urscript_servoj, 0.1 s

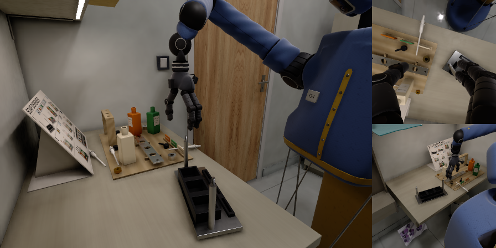R joints 132 31 -121 120 -66 28 55, 643 -120 181, -1 1 -100, -51 86 1, 115, tips 0 -72 177, 15 65 178, -15 65 178. Torso joints 559. Base. Camera 752 592 401, -17 -93 -31, -98 18 0
servoj([2.3101, 0.5349, -2.1070, 2.0950, -1.1487, 0.4812, 0.9560])
rq_move(63)
set_thumb([0.000, -0.072, 0.177])
set_index([0.015, 0.065, 0.178])
set_middle([-0.015, 0.065, 0.178])
set_torso([0.559])
set_base([0.000, 0.000, 0.0000])

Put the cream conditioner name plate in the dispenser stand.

servoj([2.3058, 0.5434, -2.1395, 2.1116, -1.1282, 0.4491, 0.7094])
rq_move(89)
set_thumb([0.000, -0.065, 0.177])
set_index([0.015, 0.054, 0.178])
set_middle([-0.015, 0.054, 0.178])
set_torso([0.558])
set_base([0.000, 0.000, -0.0003])
